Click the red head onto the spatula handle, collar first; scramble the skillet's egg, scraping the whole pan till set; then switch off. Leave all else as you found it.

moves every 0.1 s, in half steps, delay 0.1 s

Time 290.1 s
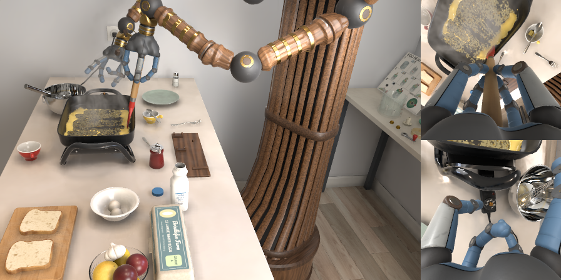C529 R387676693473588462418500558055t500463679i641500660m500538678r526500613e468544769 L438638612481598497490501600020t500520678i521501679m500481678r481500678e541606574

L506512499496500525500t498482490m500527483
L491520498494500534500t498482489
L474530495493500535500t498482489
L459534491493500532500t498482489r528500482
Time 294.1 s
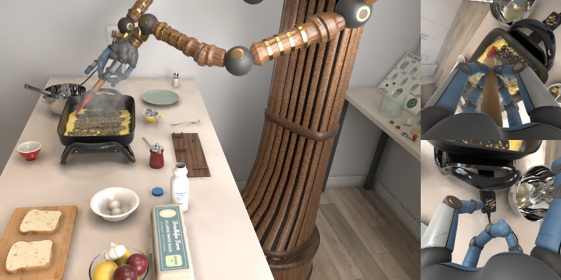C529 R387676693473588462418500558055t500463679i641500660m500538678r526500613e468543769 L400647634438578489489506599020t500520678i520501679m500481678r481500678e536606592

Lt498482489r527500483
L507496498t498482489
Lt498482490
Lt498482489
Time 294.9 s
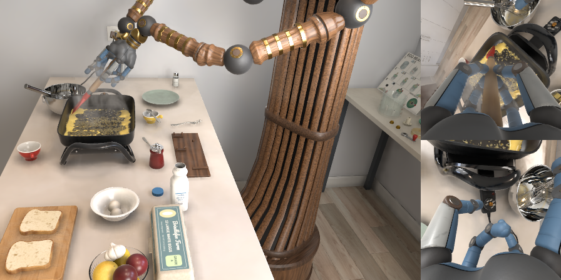C529 R387676693473588462418500558055t500463679i641500660m500538678r526500613e468543769 L398648635437577489489505599020t500520678i520501679m500481678r481500678e536606594

L510530500t498482489
L522514501500500500500t498482489r528500482e504508498
L538494506500500497500t498482490e505506486
L563488510502500494500t498482489
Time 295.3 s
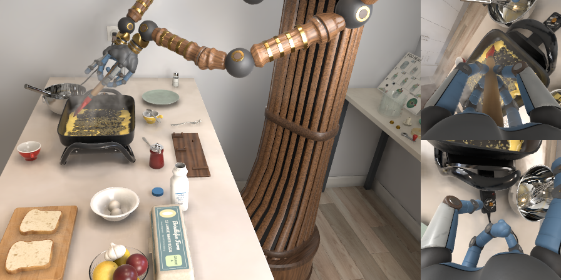C529 R387676693473588462418500558055t500463679i641500660m500538678r526500613e468543769 L401652635437577489489505599020t500520678i520501679m500481678r481500678e537609594

L579486515503500490500t498482489r527501483
L585480515504500485500t498482489
L582472515502500481500t498482489i471499482
L570458514503500477500t498482489e488478499
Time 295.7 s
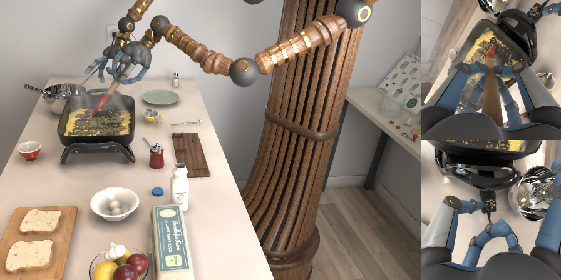C529 R388676693473588462418500558055t500463679i641500660m500538678r526500613e468543769 L417649638443582491489504599020t500521678i520501679m500481678r481500678e542615588

L558444519505500471500t498482489r527500483e471454511
L546432533506498466500t498482489e456432534
L533438548507500465500t498482489
L520466553506500472500t498482489
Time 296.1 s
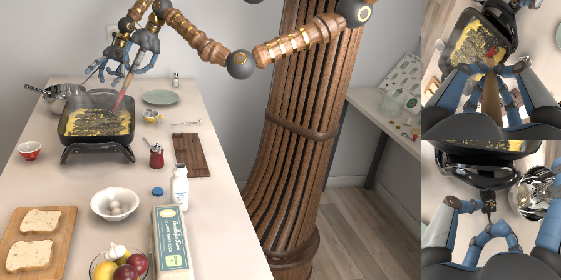C529 R387676693473588462418500558055t500463679i641500660m500538678r526500613e468544769 L429638644462592494490502599020t500520678i520501679m500481678r481500678e538609589

L510500543503500482500t498482489
L504520521502500491500t498482489r528500482
L503524502500500500500t498482489
L501514496500500507500t498482489
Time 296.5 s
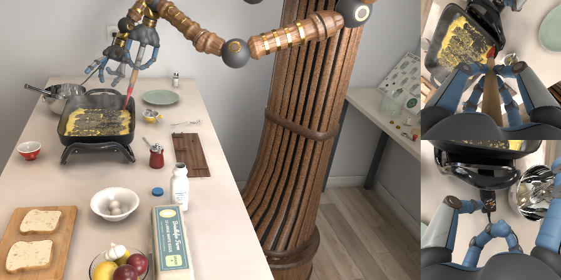C529 R387676693473588461418500558055t500463679i641500660m500538678r526500613e468543768 L431639651473596496490501600020t500520678i520501679m500481678r481500678e533602598

L496510495496500515500t498482490r527500483
L487516497495500524500t498482490
L478526499495500529500t498482489r528500482
L466530494495500529500t498482489i471500482
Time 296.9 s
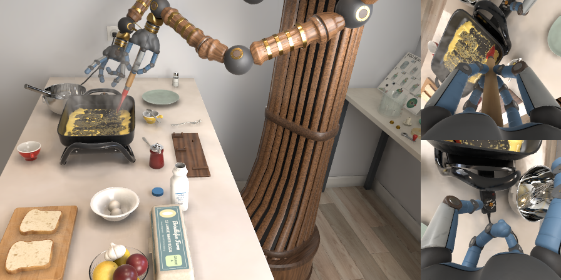C529 R388676693473588462418500558055t500463679i641500660m500538678r526500613e468543768 L428643650461592493490503599020t500521678i520501679m500481678r481500678e536607596

L456526491495500526500t498482489e508514496
L449508488496500522500t498482489e496494502
L441492485498500519500t498482489
L435478486498500516500t498482489r527500483
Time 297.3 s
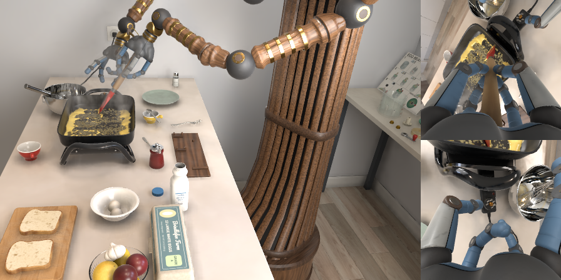C529 R387676693473588462418500558055t500463679i641500660m500538678r526500613e468544769 L416647648445583490489504599020t500520678i521501679m500481678r481500678e538611594

L434480487497500513500t498482489
L441498488499502512500t498482489r528500482
L457520490498502509500t498482489
L482534497t498482489
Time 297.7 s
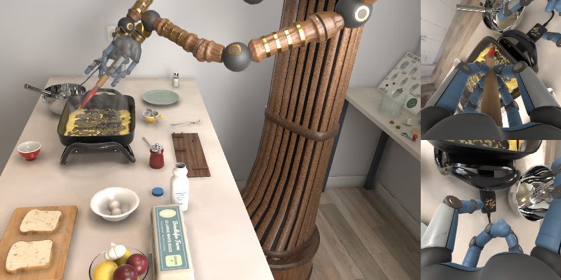C529 R387676693473588462418500558055t500463679i641500660m500538678r526500613e468543768 L401646645439578489489505599020t500520678i521501679m500481678r481500678e535605599

L503532500500500503500t498482489
L519516502502500501500t498482489r527500483e502506497
L535502504502500497500t498481489
L551490509502500494500t498481489m500526484
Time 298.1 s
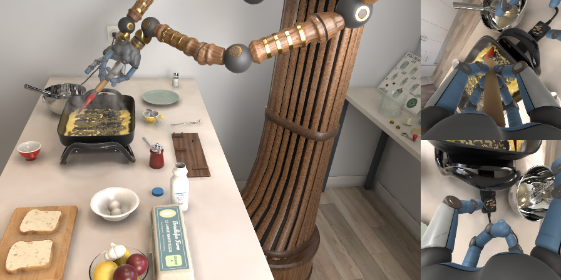C529 R388676693473588462418500558055t500463679i641500660m500538678r526500613e468543768 L402652646438578489489505599020t500521678i520501679m500481678r481500678e535607600

L567486514502500491500t498481489
L576482513503500487500t498481489
L576474513503500482500t498481489
L564460512503500480500t498481489e490482500
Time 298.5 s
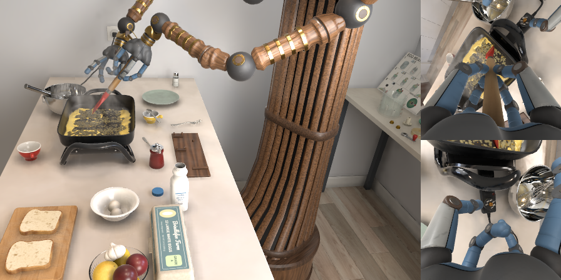C529 R387676693473588462418500558055t500463679i641500660m500538678r526500613e468543769 L416649648444582491489504599020t500521678i521501679m500481678r481500678e539612594

L553448500503500482500t498481489e486474495
L548436474501500496500t498481489e500490470
L549434449498500509500t498481489e516510449
L548434431496500515500t498481489e526520439
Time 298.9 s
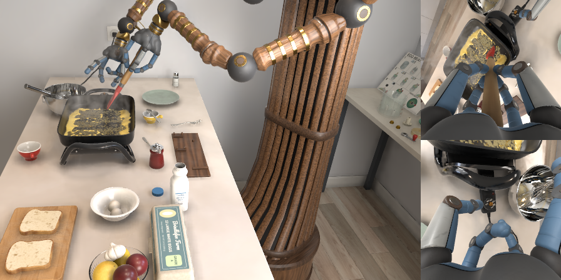C529 R387676693473588461418501558055t500463679i641500660m500538678r526500613e468543769 L427638646448585492490503599020t500521678i521501679m500481678r481500678e540612589

L547436423495500516500t498481489e530520438
L543438417497498518500t498481489e533516437
L538444421497498518500t498481489e533514440
L532450429496500515500t498481489
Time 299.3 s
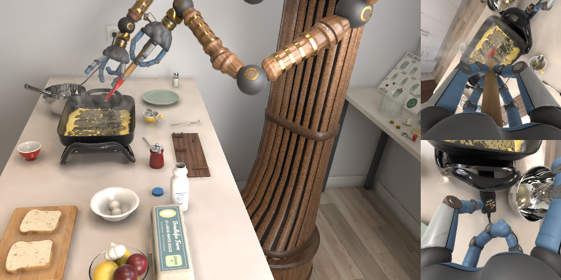C529 R388676693473588462418500558055t500463679i641500660m500538678r526500613e468543769 L436624628437577490489504599020t500521678i521501679m500481678r481500678e548617574

L525462444496500512500t498481489
L516474462497498508500t498481489
L511484479499498504500t498481489
L507490490t498481489
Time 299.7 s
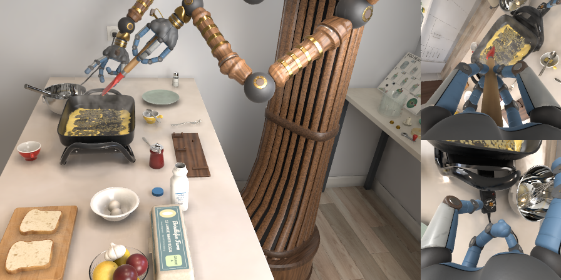C529 R387676693473588462418500558055t500463679i641500660m500538678r526500613e468544769 L440617618432572489488505599020t500521678i521501679m500481678r481500678e554620565

L505496496499500502500t498481489
Lt498481489
Lt498481489
L504496501t498481489
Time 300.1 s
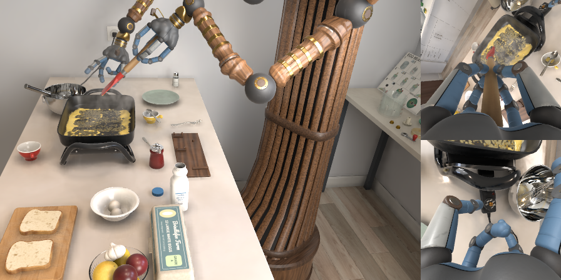C529 R387676693473588462418500558055t500463679i641500660m500538678r526500613e468544769 L440617617431571488488505599020t500521678i521501679m500481678r481500678e555621565

Lt498481489
L506496499t498481489
Lt498481489
L504496498t498481489
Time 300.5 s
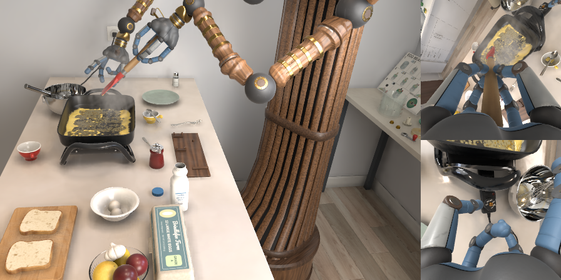C529 R387676693473588462418500558055t500463679i641500660m500538678r526500613e468544769 L441617617431571488488505599020t500521678i521501679m500481678r481500678e555621565

Lt498481489
Lt498481489
Lt498481489i470499481
Lt498481489
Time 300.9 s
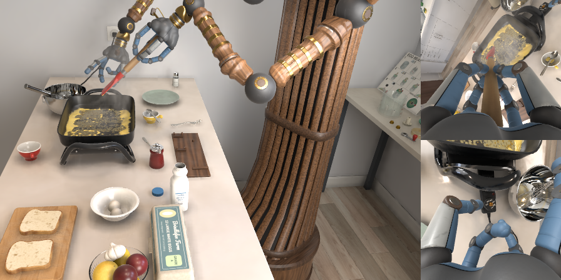C529 R387676693473588462418500558055t500463679i641500660m500538678r526500613e468544769 L441616617431571488488505599020t500521678i521501679m500481678r481500678e555621565

Lt498481489
Lt498481489
Lt498481489
R501506496 Lt498481489
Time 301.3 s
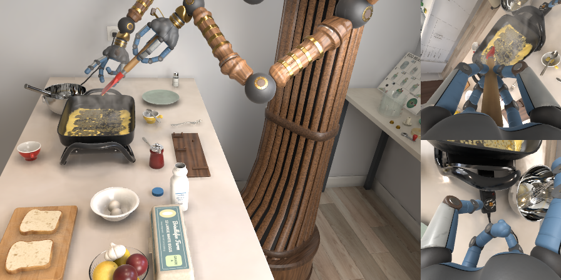C529 R387676693473588462418500558055t500463679i641500660m500538678r526500613e468544769 L440616617431571488488505599020t500521678i520501679m500481678r481500678e555621565

R499518492 Lt498481489
R497528488 Lt498481489
R494534485e484542485 Lt498481489
R494534485e489554491 Lt498481489
